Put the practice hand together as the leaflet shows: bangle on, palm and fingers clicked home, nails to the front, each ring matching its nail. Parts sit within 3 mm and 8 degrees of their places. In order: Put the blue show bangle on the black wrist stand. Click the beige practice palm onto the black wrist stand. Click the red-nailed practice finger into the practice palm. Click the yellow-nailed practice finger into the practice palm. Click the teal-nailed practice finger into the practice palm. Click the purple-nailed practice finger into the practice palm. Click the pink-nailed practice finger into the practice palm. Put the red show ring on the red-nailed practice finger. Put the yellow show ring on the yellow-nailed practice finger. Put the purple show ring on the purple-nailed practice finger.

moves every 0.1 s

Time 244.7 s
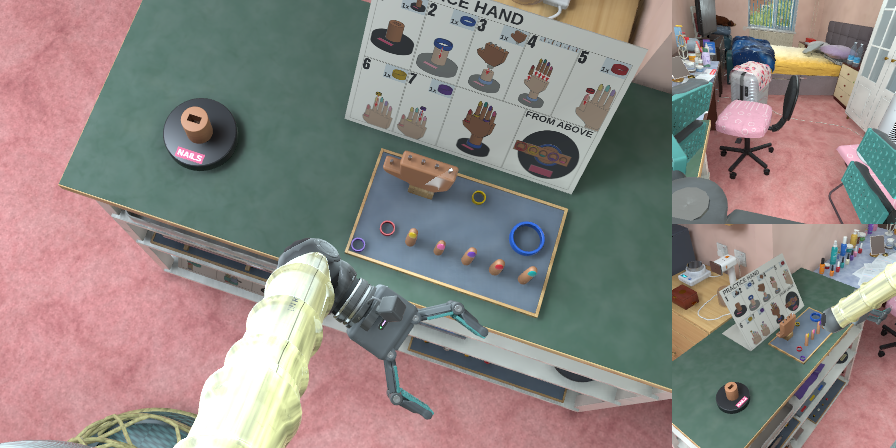C575 R543768270581516443441516421112e477666228

hold
hold
R500502499500500501500
R500505498501501503500e502500499
R500508497502502505500e502500498
R500511496503503507500e503500496
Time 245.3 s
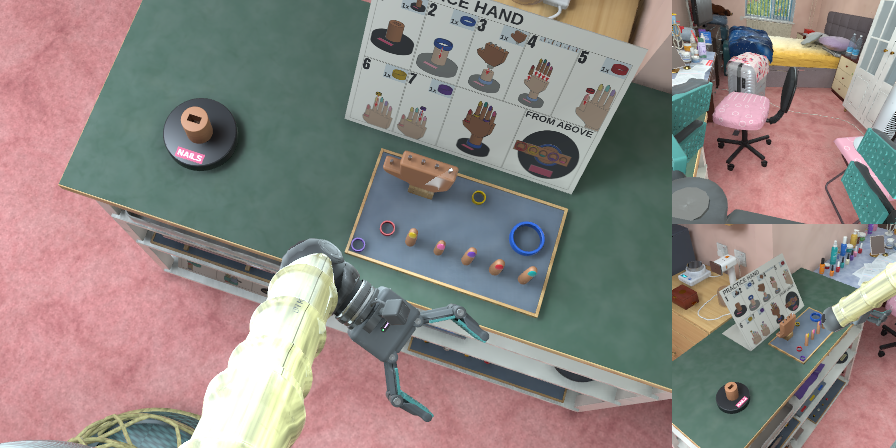C575 R543771269579521442439514422112e477666227

R499515495504503509500e505500495
R499518495505503511500e506499494
R498520495506504513500e508499493
R497522496507505514500e509500491
R495525497509505515500e510500490
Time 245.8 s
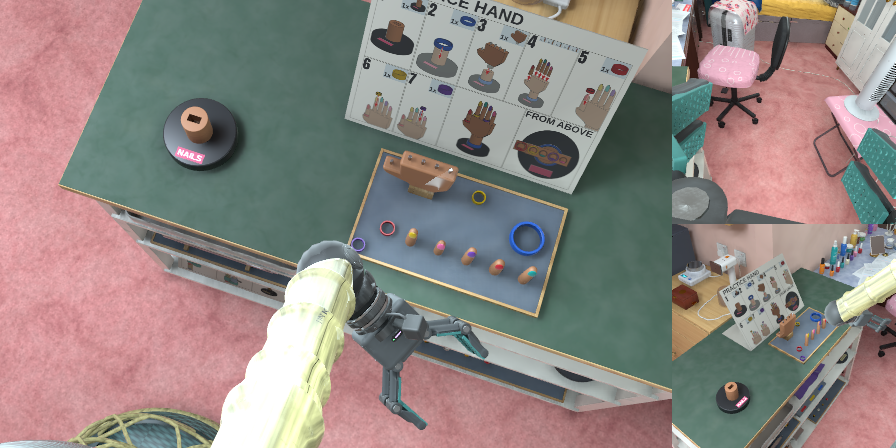C575 R542782266566545440430508429112e481666224

R493527498510505517500e510499489
R491527501512505518500e511499488
R489528504514506518500e513500486
R487527508516506519500e514500485
R486526513518507519500e514500484
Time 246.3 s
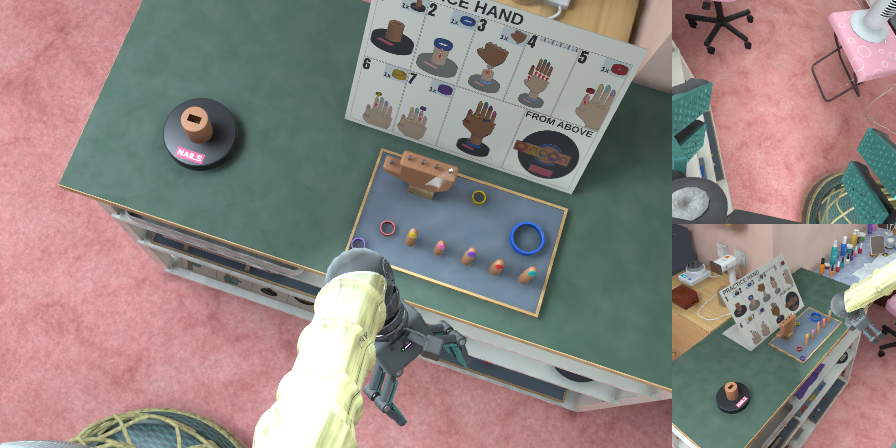C575 R536798268539577450421500438112e487666219

R486523518520507518500e515501484
R487520524522508518500e516501482
R489515529524509517500e517502482
R491511535526510515500e519503481
R493506541528512514500e520504482
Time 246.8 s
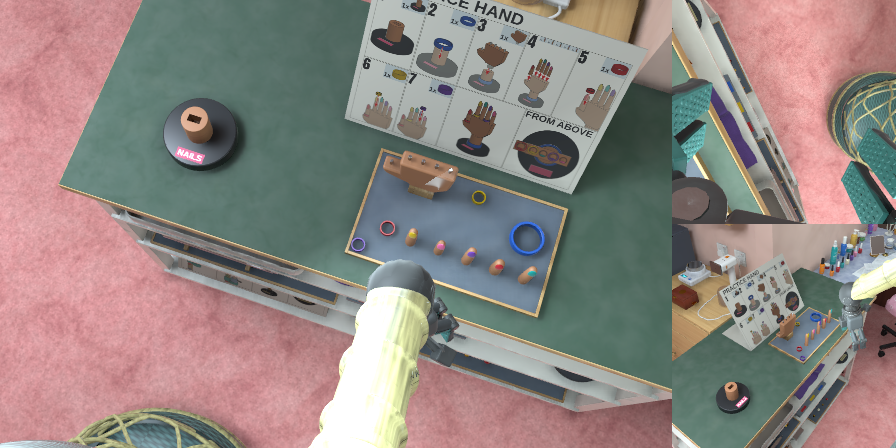C575 R530807284507599486412500453112e495667211

R497501547529515513500e521505483
R500495552529519512500e524507485
R502491557528524512500e527509487
R505486561528528513500e530512490
R507482563527532516500e532515492
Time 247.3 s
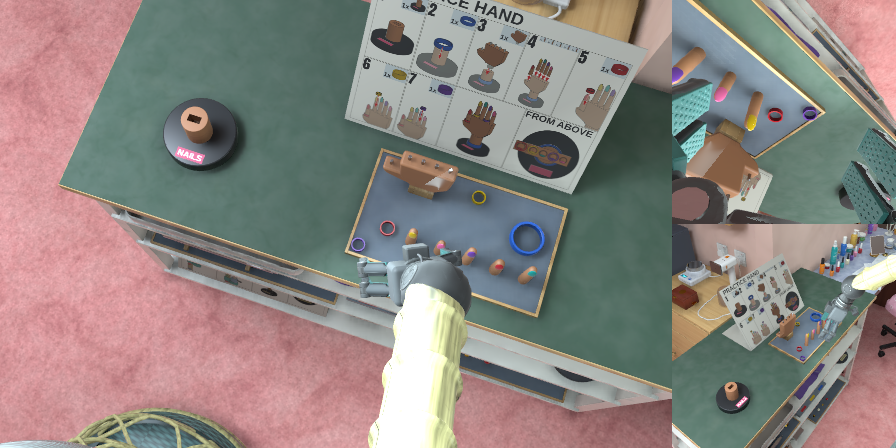C575 R532803315492592538400493495112e507671206

R510478563525536519500e535517494
R513475561524539523500e537520495
R517474557522541526500e538522496
R522474551521542529500e539525496
R528475543520541531500
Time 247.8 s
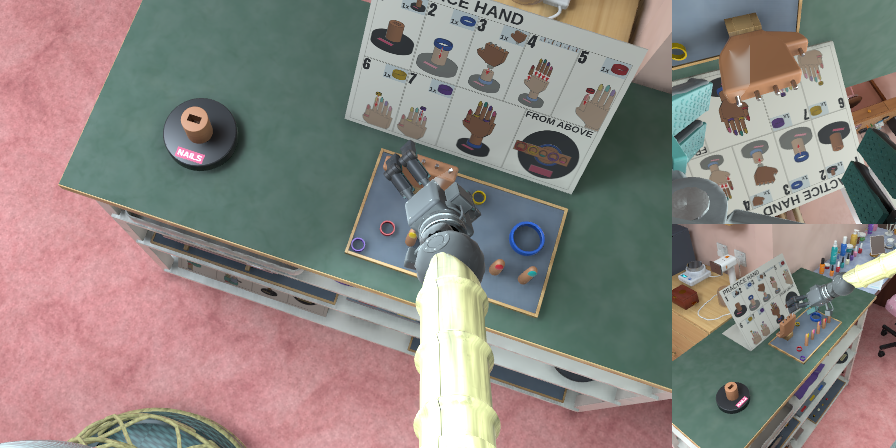C575 R542790347501566575436443551112e523681206

R533478534518541532500
R537482526517541532500
R539486518515540532500
R541491510514539533500e533530493
R540497503513537532500e534531492
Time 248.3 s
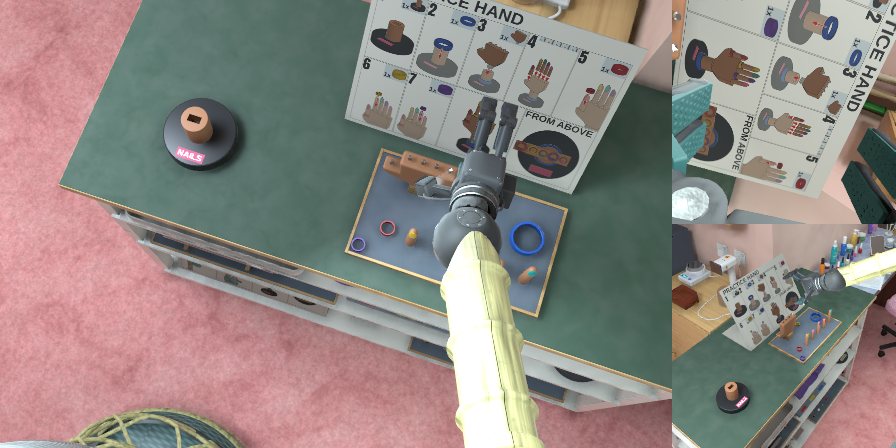C575 R563782357528553580526415546112e539693205

R539502497511536531500e530529493
R535506493509535530500e527528493
R531510489508533529500e523526494
R527512486507532527500e519523494
R524513483506530526500e517521495
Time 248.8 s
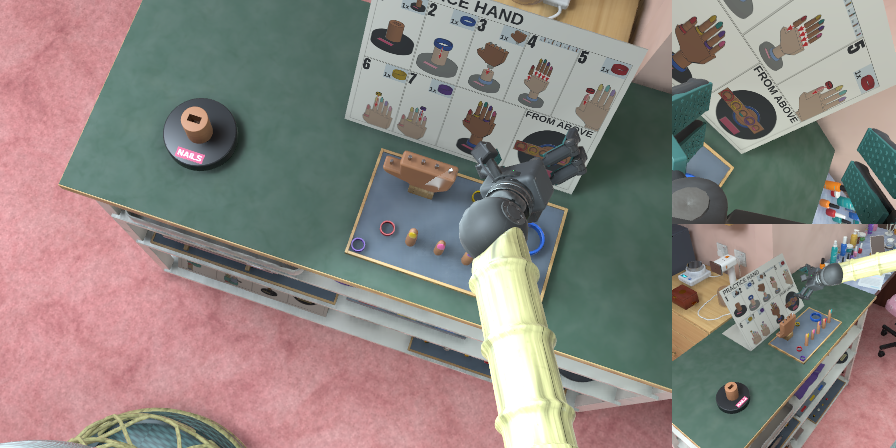C575 R581788351544562565583444497112e553708201

R519516482504528524500e515519495
R515515482503526522500e513517496
R511515482502524521500e512517496
R509513483501521519500e510515496
R506513484500519517500e509513496
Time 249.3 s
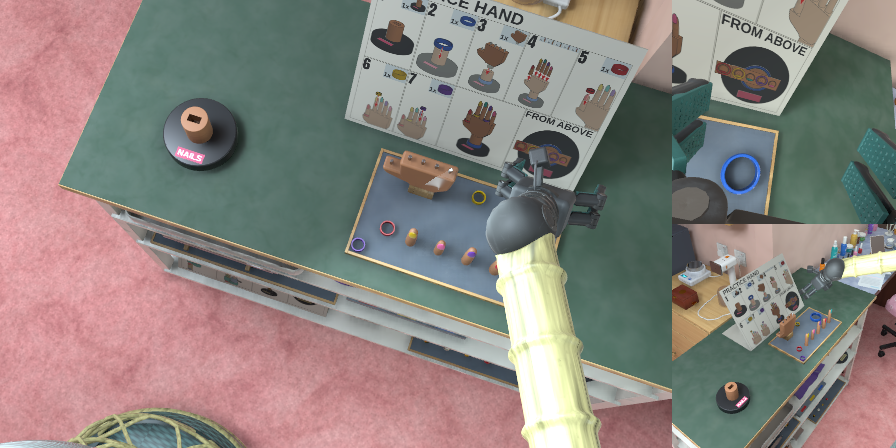C575 R588796341542577547587481454112e560718198

R503511486500517514500e507511497
R502509488500515512500e506510497
R501508489499512511500e505509497
R500506491499509509500e504507498
R500504493499507506500e503505498
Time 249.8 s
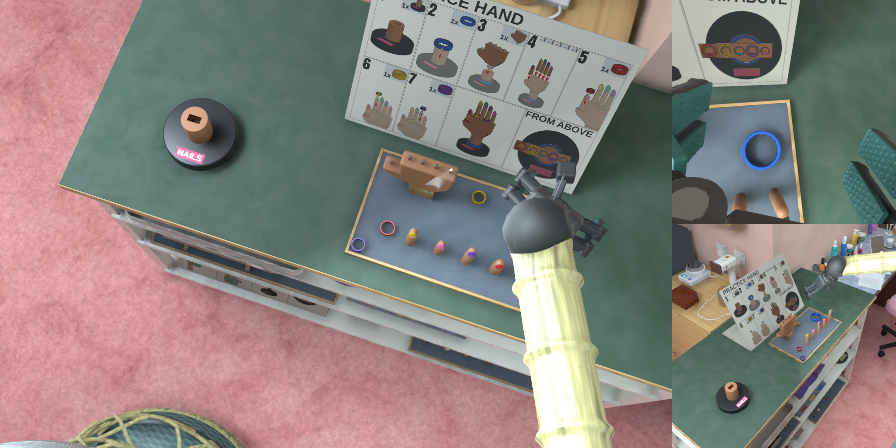C575 R589800335535586537575498434112e563723196

R500503495499505504500e502503499
R499501498500503502500e501501499
R499500499500501501500
hold
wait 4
R499499501
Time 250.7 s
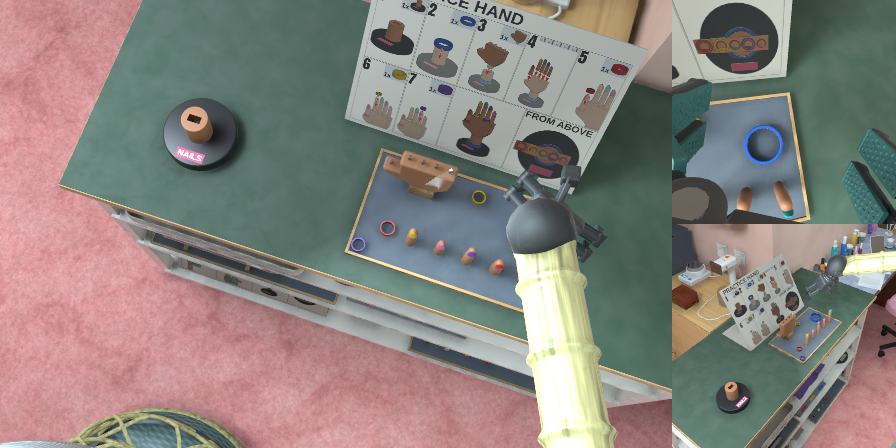C575 R589801334534587536573500431112e564724195

hold
R499499500
R499499500
hold
R499501500500500500493
R499506500
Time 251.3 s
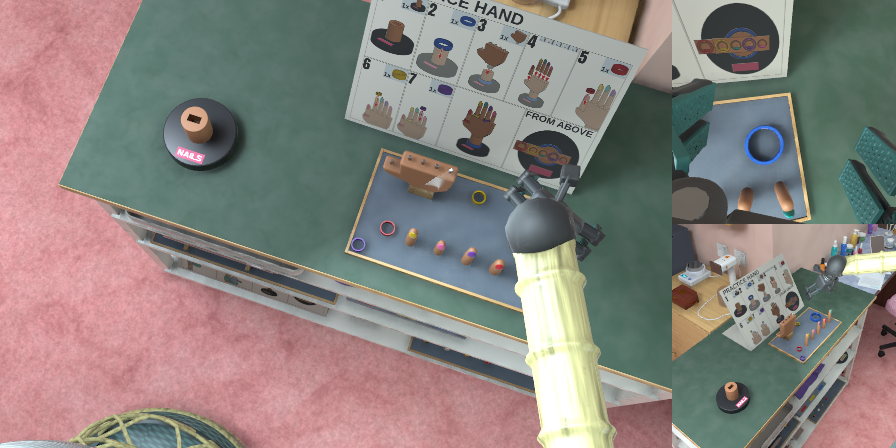C575 R589801334534587536573500431105e564724195

R498513501500500500482
R497522501
R497528501500500499483
R497530501
R497528501500499500493
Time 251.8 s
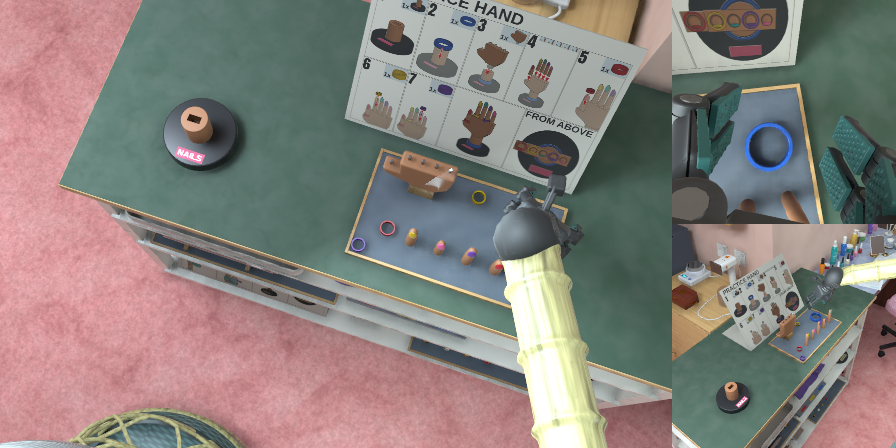C575 R588815334534587536573500431075e565727198

R497521501
R498514500
hold
R499501500
hold
hold
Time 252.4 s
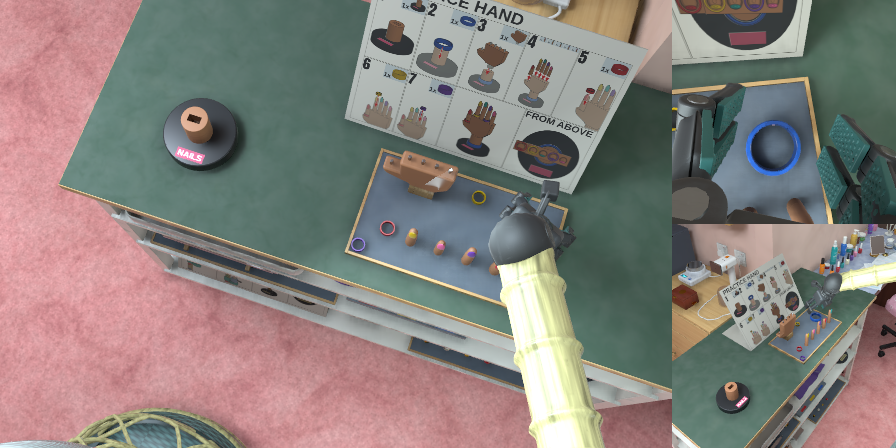C575 R587820335534587536573500432074e566729200

R500506500
R500512500
R500517501
R500518501
R499515500
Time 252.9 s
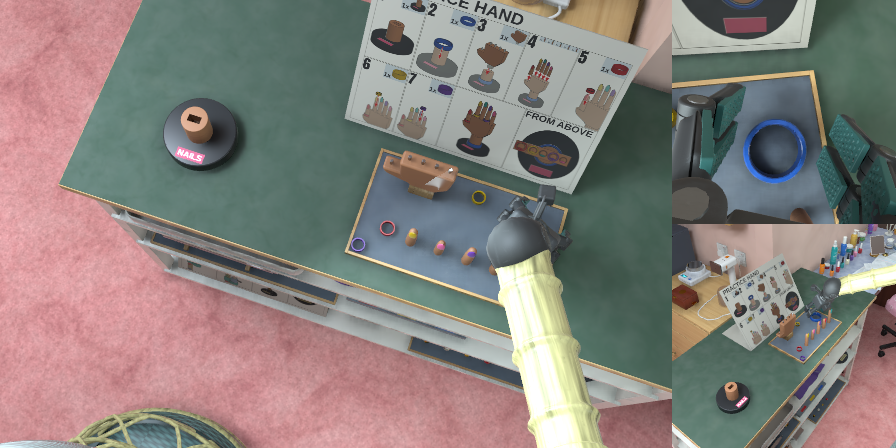C575 R588827335534587536573500432074e567731202

R499511500
R499506500
hold
hold
R499499500500500500481
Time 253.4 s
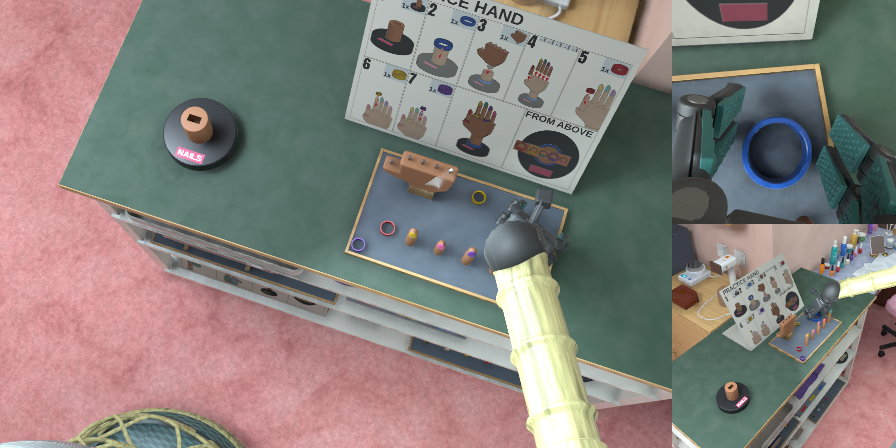C575 R588830335534587536573500432074e568732203

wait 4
R500499500500500500495
hold
hold
hold
R498492500
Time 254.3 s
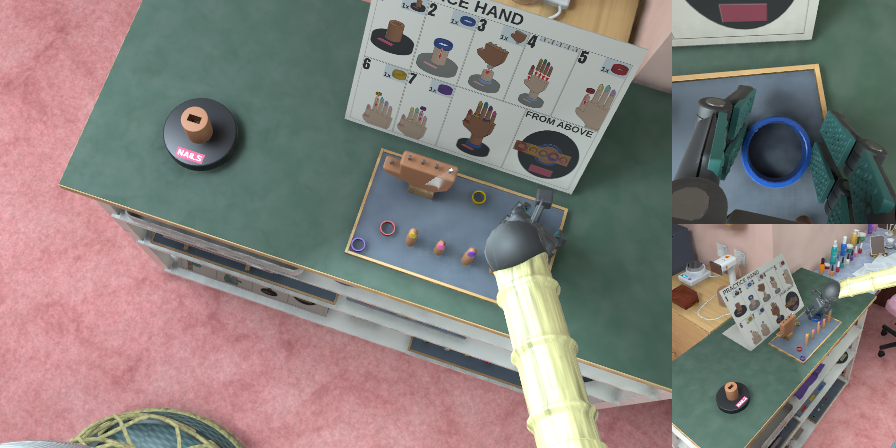C575 R588830335534587536573500432058e568732203

R495483500
R490472501
R484464502
R476459504500499500500
R470458506500498500500
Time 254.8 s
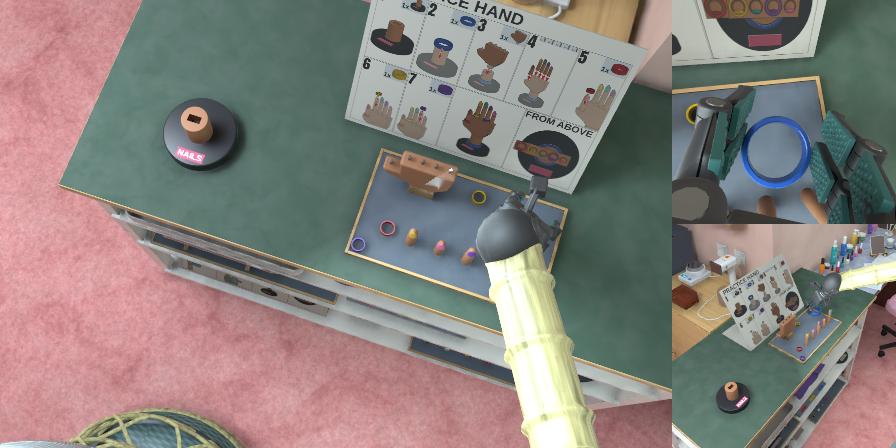C575 R581815336534587537574500432058e565725200

R463463508500497500500
R457469510500497500500
R453478512500496500500
R451486514499495500500
R449493515500494500500
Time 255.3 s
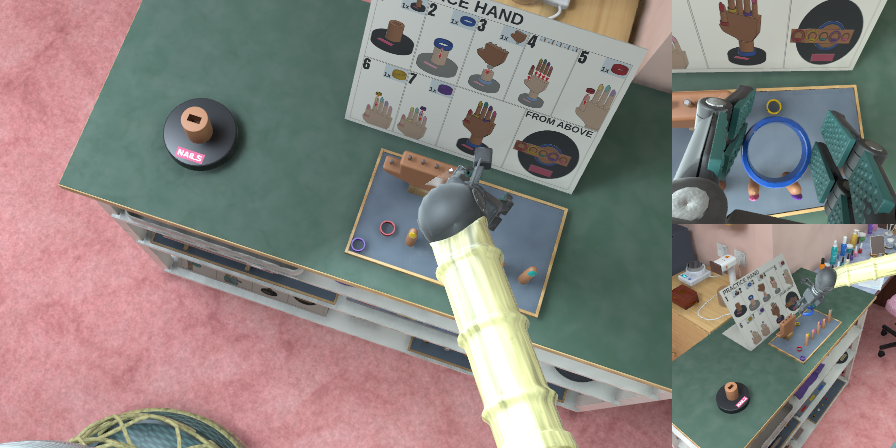C575 R557800341531587538578499437058e557715205

R449498515500494500500
R449501514500494500500
R449501514500494501500
R448502514500494501500e488494524
R448502515500494500500
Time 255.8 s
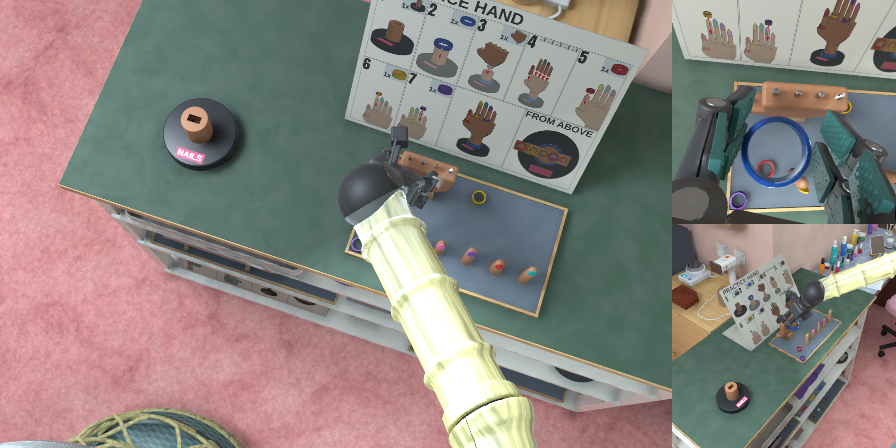C575 R529800349527587542584499446058e550709218

R449503515500494500500
R448502515500494501500
R448502514500494501500
R449502514501494500500
R449502516501494500500
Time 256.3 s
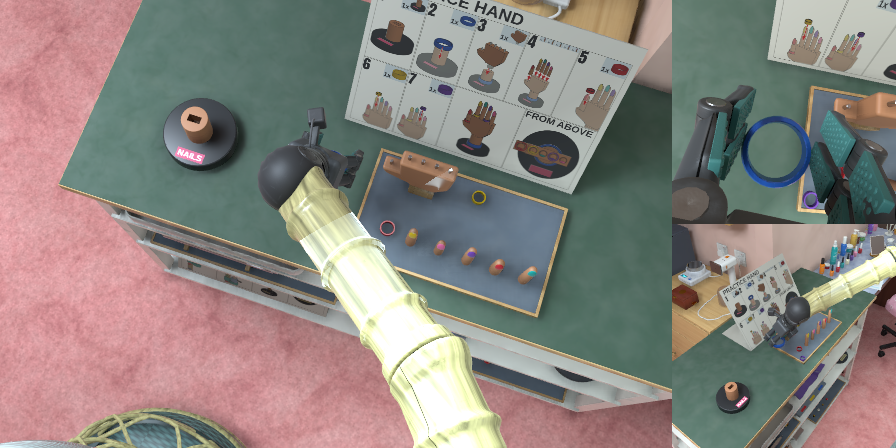C575 R501802357522587544590499456058e540704233

R449502517500495500500
R450504518500496500500
R451505520500496501500
R452505522500496501500
R454505523500497500500
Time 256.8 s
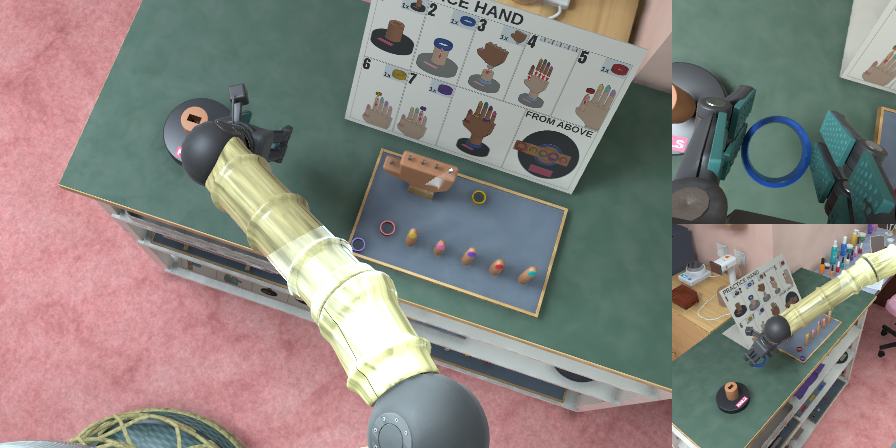C575 R473804368519587545593499463058e525702252

R453506525501497500500
R455506526
R458507526
R464506524
R473505518
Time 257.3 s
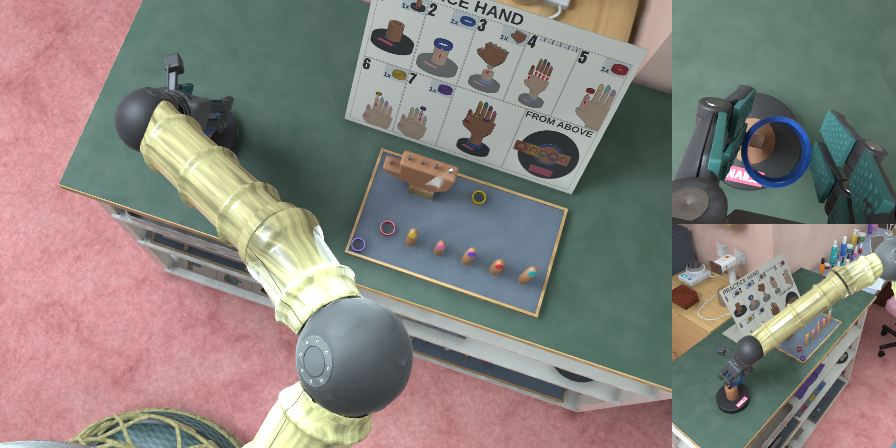C575 R450808382518587546594499465058e508705271

R483503512
R493500506
R499499501500499500500
hold
R500500500
